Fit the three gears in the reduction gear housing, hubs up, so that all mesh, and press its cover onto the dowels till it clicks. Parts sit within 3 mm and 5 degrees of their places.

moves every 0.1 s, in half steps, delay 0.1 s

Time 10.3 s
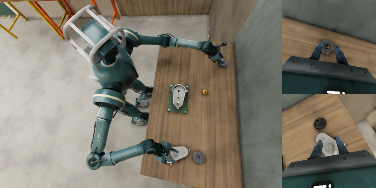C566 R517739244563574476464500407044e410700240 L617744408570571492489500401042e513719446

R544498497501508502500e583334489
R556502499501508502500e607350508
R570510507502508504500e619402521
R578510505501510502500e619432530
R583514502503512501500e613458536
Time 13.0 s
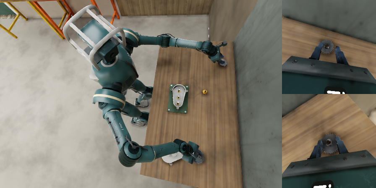C566 R553754240558575469453500412044e464665249 L617744408569571492489500401042e513719446

R500500500500500500466
hold
hold
hold
hold
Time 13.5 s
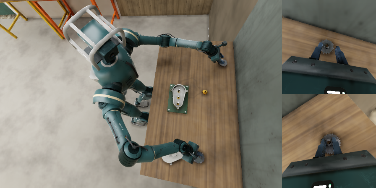C566 R553754240558575469453500412022e464664249 L617744408570571492489500401042e513719446

hold
R500496500
R498472501502496499500
R495440503502494499500
R476416511499490498500
R455406518497486499500e424446487
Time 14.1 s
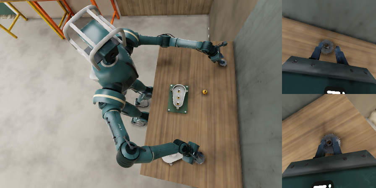C566 R552748241559576471455500411022e461661248 L617744408569572492489500401042e513719446

R435412522500484500500e406454483
R421424527500484500500e394472481
R418440529499484498500e389492481 L500500500
R421452527500486500500
R434464525500488500500
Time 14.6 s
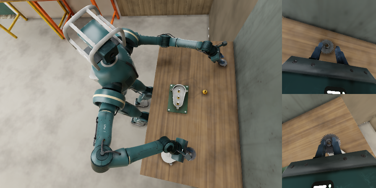C566 R534727247563575479468500405021e435652244 L617744408569571492489500401042e513719446

R452474520500492500500
R473486513500496500500
hold
hold
hold
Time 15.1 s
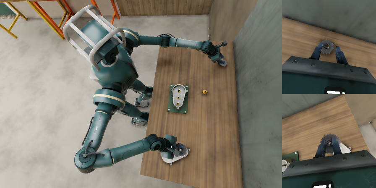C566 R523722252564575483474501403021e421653243 L617744408570571492489500401042e513719446

hold
R497498499
R495500498
R489504497500502500500e487520493
R486508496500504500500e483542486
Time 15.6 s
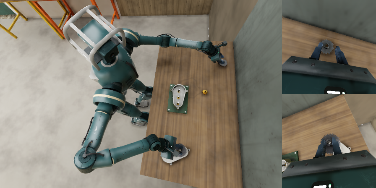C566 R523722251564575483474501404021e420653243 L617744408569571492489500401042e513719446

R484514500499506498500e480556484
R485518506e481572483
R487520518e487584484
R494520531500498500500e497594486
R503518546500496500500e514598488
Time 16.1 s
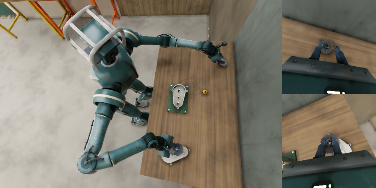C566 R519726253563575481471500404021e415670238 L617744408569571492489500401042e513719446

R510514560500492500500e527598495
R515510574500486500500e539596501
R522498582500482500500e554586507
R525488587500480500500e566572512
R522484590500480500500e569558514
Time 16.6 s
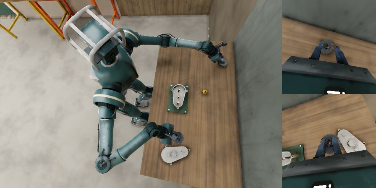C566 R523729272564576488482500402021e424696237 L617744408570571492489500401042e513719446

R519478585501480497500e567544518
R515476574501482497500e560532517
R511478558500484500500e553520517
R507482542500488500500
R504488523
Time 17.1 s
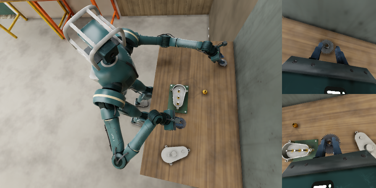C566 R528724292566575499499500400021e441707242 L617744408569571492489500401042e513719446

R500494512
hold
hold
hold
R504498528500494500500 L509514504
R508500560500490500500 L518526508
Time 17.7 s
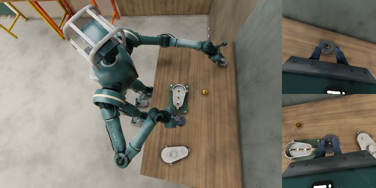C566 R528723295566575500500500400021e444709243 L617744408570571492489500401042e513719446

R510504588500486500500 L520532507501500502500
R508506605500482500500 L516528505501500502467
R506508611500480500500 L509516500e503494494
R506510611502482499500 Le501496502
R506514611502482499500 L501500502
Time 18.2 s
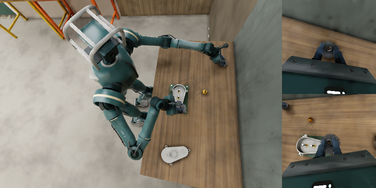C566 R531725318565575509514500401021e462717254 L621751409569572492489500401028e514718442

R506518611500480500500
R506526606500480500500
R506530595502484499500
R505530572502486499500
R503526546500490500500
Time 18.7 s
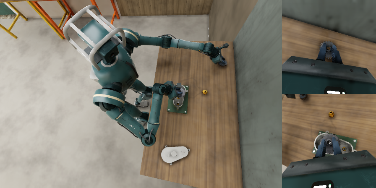C566 R532730345563575519530500404021e478724272 L621751409569572492489500401019e514718442

R500516521
hold
hold
hold
R503498501
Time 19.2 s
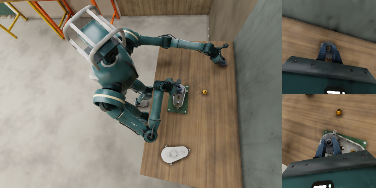C566 R533735354562575523535500406021e479726276 L621751409569572492489500401019e514718442

R503500501
R503506501
R500514500
R500518500
R499520498
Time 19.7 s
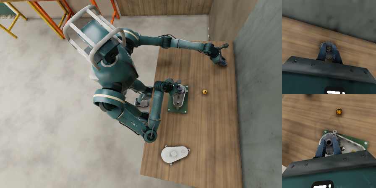C566 R534737354562575523535500406021e478726276 L621751409569572492489500401019e514718442

R499520498
R500518500
R500516500
R500514500
R499510498
